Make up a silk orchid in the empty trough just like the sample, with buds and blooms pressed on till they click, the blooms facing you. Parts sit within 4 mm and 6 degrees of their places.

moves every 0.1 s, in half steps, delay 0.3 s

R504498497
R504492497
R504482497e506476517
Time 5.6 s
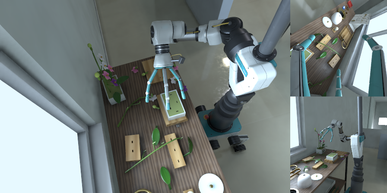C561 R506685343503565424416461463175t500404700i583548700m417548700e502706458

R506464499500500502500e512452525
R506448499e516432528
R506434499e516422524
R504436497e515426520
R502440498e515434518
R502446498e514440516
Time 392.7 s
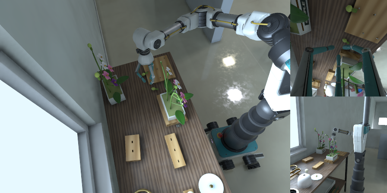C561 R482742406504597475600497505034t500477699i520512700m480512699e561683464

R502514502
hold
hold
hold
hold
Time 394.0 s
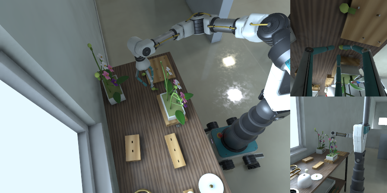C561 R482756409516595474599484502034t500477699i520512700m480512699e558688459

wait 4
R511512494
R519526491
R523536491
R523534491
R521530491
R517526492
R513520494
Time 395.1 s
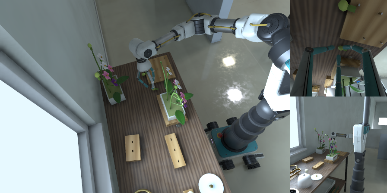C561 R484759408516595474599484502034t500477699i520512700m480512699e559689459

R509514495
hold
R506500497
hold
Rt500505500i495497500m504498500
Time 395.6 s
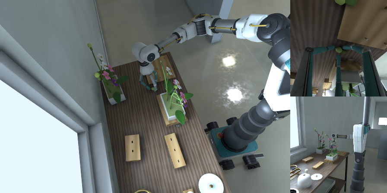C561 R487765407516595474599484502034t500477699i520512700m480512699e561691460

hold
Rt500505500m504498500
Rt500505500i495497500m504498500
Rt500505500m504498500
Rt500501500i499499500m504498500
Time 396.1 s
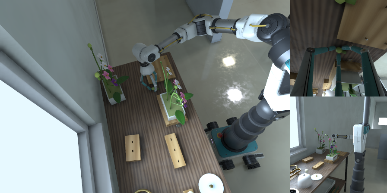C561 R487765406516595474599484502025t500481699i516509700m483510699e561691460

Rt500502500i498498499m501499500
Rt500509497i488492495m510494496
Rt500517494i479487491m518489492
Ri480488492
R502484500m517490493
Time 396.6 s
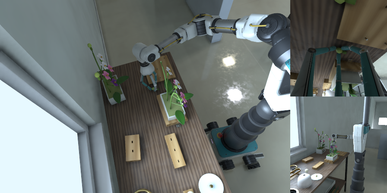C561 R487765407516595474599484502019t500484700i514509700m486508700e561691460

R500458502t500514495
R500438502
R500434502i481487492
R500448502
hold
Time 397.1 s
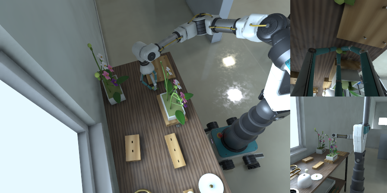C561 R487762407516595474599484502017t500486699i513509699m487508699e561691460

hold
R502494498
hold
hold
R499468476500532486500
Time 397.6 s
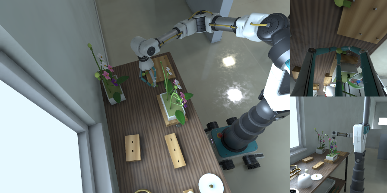C561 R487754407516595474599484502017t500486699i513509699m487508699e561687462

R494440454500564472500m518491493
R489416437501588462500
R488410431502594457500
R488408431503596453500i480486491m519490492e457482470
R488408431505594451500t500516494i477485490m521488491e458468476
R488408431507594447500t500518493i474484488m524487489e458464476
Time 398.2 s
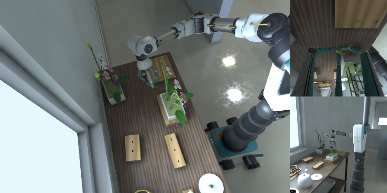C561 R486747401520593469592472474017t500486699i513509699m487508699e557687459

R490410433508592444500t500519493i473483488m525486489
R490410431508590442500e460460475
R490410431510588440500i473483487e462456477
R490410433511586438500e464456477
R495410434513584436500
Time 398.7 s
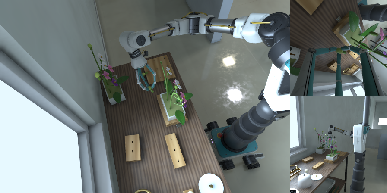C561 R483727386526586456540449424017t500486698i513509699m488508699e548682453

R505412435513582432500
R517412437514580429500
R532414441516578427500
R545416445518576427500
R555418448518574425500
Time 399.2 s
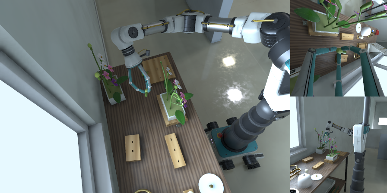C561 R482708371533577445465455418017t500486698i513509699m488508699e541674448

R561418449519572423500
R564418451519568419500e512470529
R564420451520564416500e512474525
R564420451520562414500e511482521
R563420449522560414500
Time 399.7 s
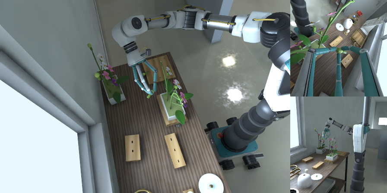C561 R491690359537565434413498450017t500486698i513509699m488508699e541669450

R563418449524556412500
R565418448524554410500
R563422449524550410500
R562426451524546412500
R556440454521538422500
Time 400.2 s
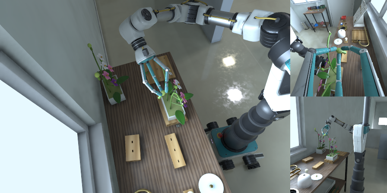C561 R504673348541552425418557495017t500486698i513509699m488508699e543664455

R548458457519532435500
R539478464512522454500t500516495i476485489m523488490
R530494471508514469500t500512497i481488492m518491493
R517504479i480487492
R510508486
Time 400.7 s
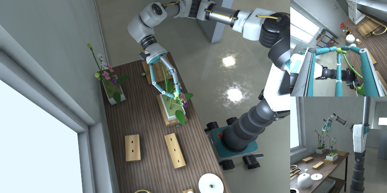C561 R516658338544540419468591527017t500486698i513509699m488508699e545659458

R507506491t500513496i480488492
R505502495
hold
hold
hold
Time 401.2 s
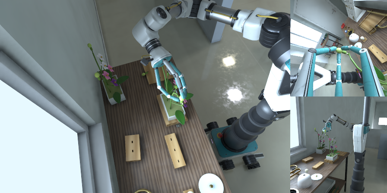C561 R520658333544536418483593532017t500486699i513508700m488508699e545659458

hold
hold
R504500497
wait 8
R503498495507500503500
R505498495511500507500
hold
hold
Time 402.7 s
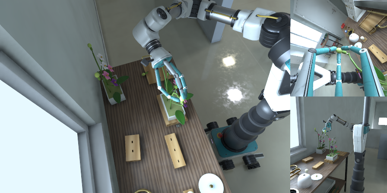C561 R520659333544536418482593532017t500486699i513508700m488508699e545659458

hold
hold
R504500497
R504502497500500502500
R506504497
